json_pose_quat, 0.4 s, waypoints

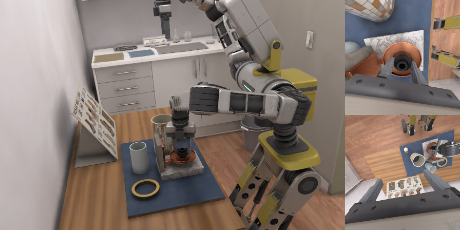R 369 -305 1318, 0 0 -100, 0 100 0, 110. L 375 -27 892, 0 0 -100, -95 32 0, 43. Base. Camera 531 1052 1551, -11 -90 -42, -99 15 -8
{"right": {"position": [0.369, -0.305, 1.318], "rotation": [0.000, 0.000, -1.000, 0.000], "gripper": 0.110}, "left": {"position": [0.375, -0.027, 0.892], "rotation": [0.000, -0.585, 0.811, 0.002], "gripper": 0.043}, "base": [0.000, 0.000, 0.000]}

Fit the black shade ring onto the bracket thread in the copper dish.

{"right": {"position": [0.369, -0.304, 1.318]}, "left": {"position": [0.375, -0.027, 0.888], "rotation": [0.001, -0.584, 0.812, 0.002], "gripper": 0.038}}
